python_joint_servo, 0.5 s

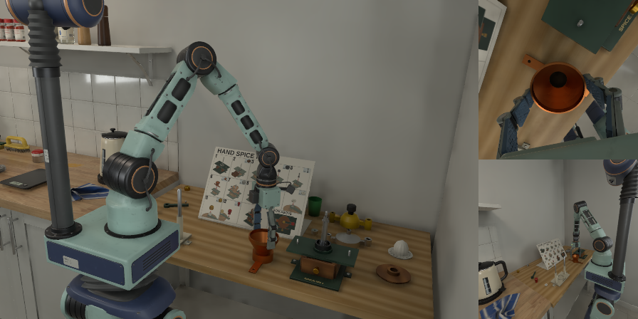R joints 14 34 -27 119 27 33 -16, 366 -253 81, 0 0 -100, -70 -72 0, 99. Torso joints 440. Base. Camera -745 -656 706, 87 39 -29, 42 -91 3
arm.servo_j([0.252, 0.588, -0.467, 2.077, 0.476, 0.573, -0.286])
arm.gripper.move(0.099)
torso.move(0.440)
base.move(0.000, 0.000, 0.000)

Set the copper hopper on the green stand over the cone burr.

arm.servo_j([0.227, 0.539, -0.499, 2.070, 0.431, 0.627, -0.267])
arm.gripper.move(0.089)
